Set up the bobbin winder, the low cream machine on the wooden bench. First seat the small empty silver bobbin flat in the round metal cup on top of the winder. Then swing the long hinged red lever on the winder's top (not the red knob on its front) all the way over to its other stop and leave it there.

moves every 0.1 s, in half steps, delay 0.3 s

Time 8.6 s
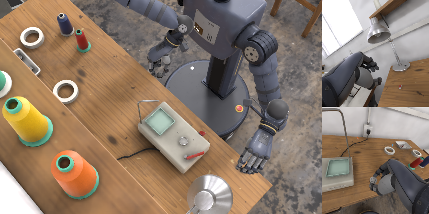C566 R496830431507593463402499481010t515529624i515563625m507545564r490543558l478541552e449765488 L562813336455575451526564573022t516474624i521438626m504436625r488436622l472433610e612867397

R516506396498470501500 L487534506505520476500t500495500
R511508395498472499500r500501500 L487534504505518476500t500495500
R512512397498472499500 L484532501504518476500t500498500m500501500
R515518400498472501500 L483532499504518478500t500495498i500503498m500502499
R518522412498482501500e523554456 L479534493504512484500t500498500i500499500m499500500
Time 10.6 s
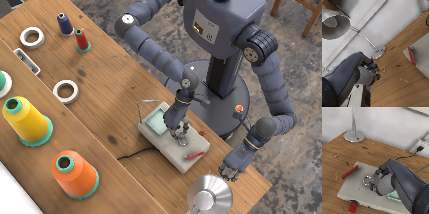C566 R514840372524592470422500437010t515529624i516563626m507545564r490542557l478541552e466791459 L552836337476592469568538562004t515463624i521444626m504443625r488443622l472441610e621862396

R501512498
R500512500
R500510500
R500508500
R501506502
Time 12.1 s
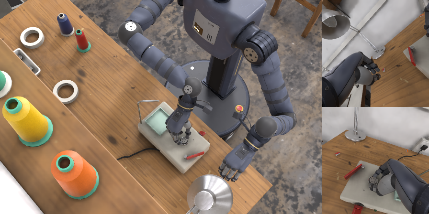C566 R516845370524592470422500437011t515529624i515564626m507545564r490542557l478541552e467797457 L552836337476592469568538562004t515463624i521444626m504443625r488443622l472441610e621862396

Ri500502500m500499502r500500502l500500502
Rm500499505
R500494500m500499507r500497504l500498505
R500486500m500500506r500497504l500499503
R499476502m500500502r500498504l500500503
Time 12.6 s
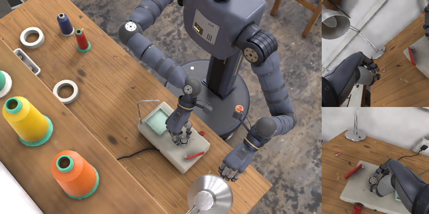C566 R516845370524592470422500437016t515525624i516568626m507544565r490542558l478541553e467797457 L552836337476592469568538562004t515463624i521444626m504443625r488443622l472441610e621862396

R500470506m500500502l501500502
R500472515m500500502r500500502
R500478521r500500502l500500501
R497484520l500500501
Rr500501501l500500501
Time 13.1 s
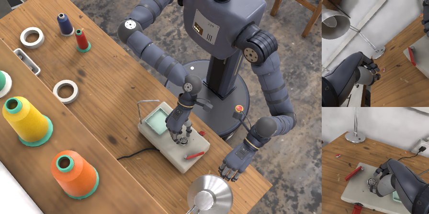C566 R516840371524592470422500437016t515525624i516569626m507543572r490539564l479540558e466794458 L552836336476592469568538562004t515463624i521444626m504443625r488443622l472441610e621862396

Rr500501501
Rm499500501
hold
R503494516t500491501i499508500 L491504505
R504482544t500484501i499515500 L476512511
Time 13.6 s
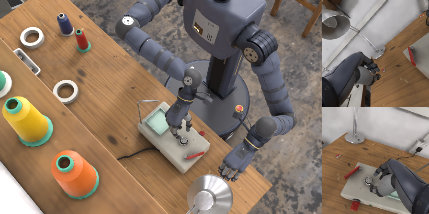C566 R516837374524592470422500438016t515525624i516569626m507543574r490540566l478539559e465792459 L552836337476592469568538562004t515463624i521444626m504443625r488443622l472441610e621862396

R502472570t500486500 L460520520
R497468590 L446526530499502498500
R491470598 L444528537
R483474601 L449524540
R479478602e452490551 L459518537
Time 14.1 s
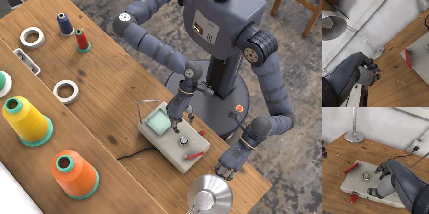C566 R517834382524592470422500437035t515512625i515582626m506543574r490540566l478539559e461790463 L547839339476592469568538562004t515463624i521444626m504443625r488443622l472441610e619863396

R475480601 L472512533
R473484593 L483506534
R472488583 L489502534
R476490569 L493500533
R482494553 L493500535
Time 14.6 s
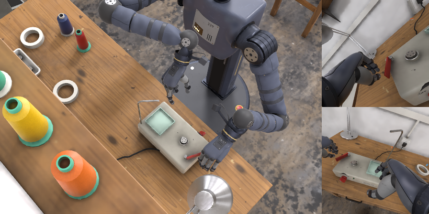C566 R512827410524592470422500437039t515510624i515584626m506543574r490540566l478539559e448785476 L535845348477592469569538562004t515463624i521444626m504443625r488443622l472441610e614867398

R489496532 L493502533500500500500
L492500529
R499500502 L491500526
L488500522
L489500518
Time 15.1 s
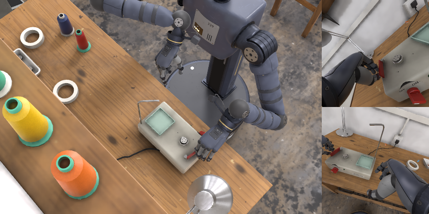C566 R506825427524592470422500437039t515510624i515584626m506543574r490540566l478539559e440784488 L532845358477592469569538562004t515463624i521444626m504443625r488443622l472441610e613869399

L491500511
L494498508
Li501499500
hold
hold
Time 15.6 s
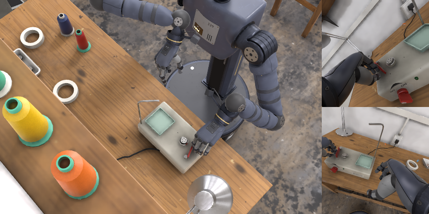C566 R506825427524592470422500437039t515510624i515584626m506543574r490540566l478539559e440784488 L530845363477592469569538562004t515463624i520444625m504443625r488443622l472441610e610870399

hold
hold
R497498503 Li501498501
R495498504 Li501497501
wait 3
L501492502t500508500i502487501m500492500r500491500l500493500
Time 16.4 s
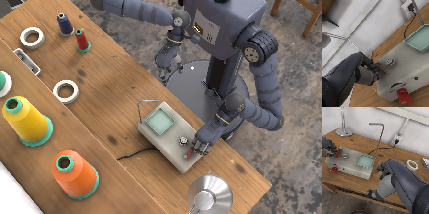C566 R506824427524593470422500437039t515510624i515584626m506543574r490540566l478539559e440784488 L530845363477592469568538562004t515463624i521445625m504443625r488443622l472441610e610870399

L508478500t500517500i502479500m500486500r500488500l500489500
R499500502 L510458497t500521500i502471499m500481500r500484500l500483500
L509442495t500516500i501475498m500485500r500489500l500487500
L503432497i499492500m500491500r500489500l500489499
L498424501i498503501e474436432
L492424502i498507501e495416431
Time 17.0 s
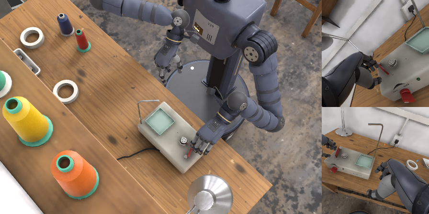C566 R506824427524592470422500438039t515510624i515584626m506543574r490540566l478539559e440784489 L531840363477592469569538561035t515477625i523425625m504430625r488431622l472429610e609867395

L489432505e507410438
L491446505i500502500e510424454
L493458504e508442469
L496476501e504468484
Le503492497
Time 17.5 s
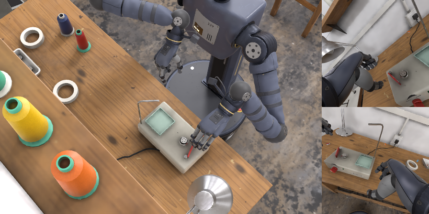C566 R506825427524592470422500437039t515510624i515584626m506543574r490540566l478539559e440784488 L530821363477592469569538562051t515486625i521420625m504421625r488421622l472418609e606848378

hold
hold
hold
hold
hold
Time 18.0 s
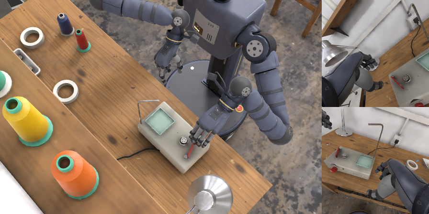C566 R506824427524592470422500437039t515510624i515584626m506543574r490540566l478539559e440784489 L529815363477592469569538562051t515486625i521420625m504421625r488420622l472418609e607840374

hold
hold
hold
hold
hold
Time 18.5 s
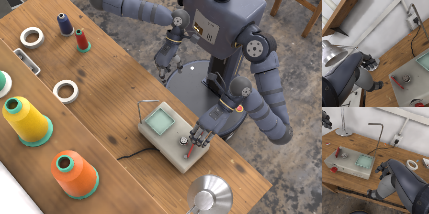C566 R506825427524592470422500437039t515510624i515584626m506543574r490540566l478539559e440784489 L529815364477592469569538562051t515486625i521420625m504421625r488420622l472418609e607840374

hold
hold
hold
hold
hold
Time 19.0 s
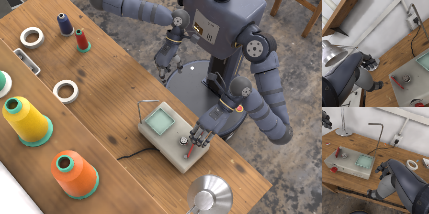C566 R506825427524592470422500437039t515510624i515584626m506543574r490540566l478539559e440784489 L529815364477592469569538562051t515486625i521420625m504421625r488420622l472418609e607840374

done
